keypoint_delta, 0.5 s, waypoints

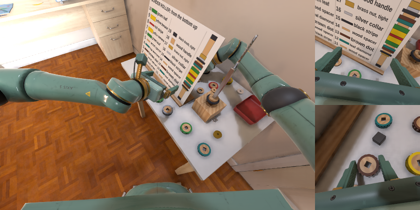R 186 454 522, -65 71 26, 38 0 93, 48. L 20 341 322, 55 47 69, 78 0 -63, 110. Base. Camera 1184, 0 85 53, 100 0 0

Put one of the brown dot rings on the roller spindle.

R533343407504500508495499490 L500500500 B500500500
